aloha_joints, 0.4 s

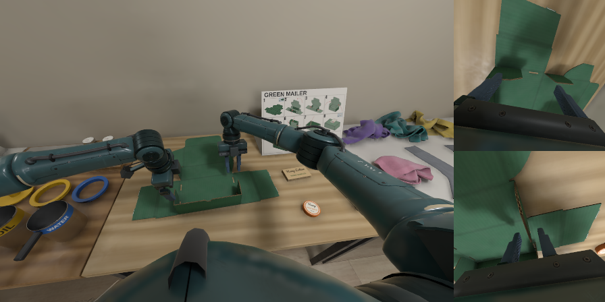R joints 72 14 -80 53 85 -99 -140, 513 -114 47, -35 0 -94, -1 -100 1, 34. L joints 81 37 -93 111 68 -81 -14, 451 117 99, 22 0 -97, 97 0 22, 107. Torso joints 401. Base. Head -10 43. Camera 110 -15 534, 72 -13 -68, -18 -98 0
[1.408, 0.647, -1.622, 1.931, 1.179, -1.417, -0.251, 0.97, 1.251, 0.240, -1.403, 0.921, 1.488, -1.732, -2.452, 0.31, 0.401, 0.000, 0.000, 0.000, -0.176, 0.750]

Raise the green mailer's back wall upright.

[1.401, 0.647, -1.630, 1.937, 1.152, -1.406, -0.236, 0.98, 1.312, 0.043, -1.401, 0.487, 1.403, -1.624, -2.690, 0.31, 0.401, 0.000, 0.000, 0.000, -0.173, 0.749]
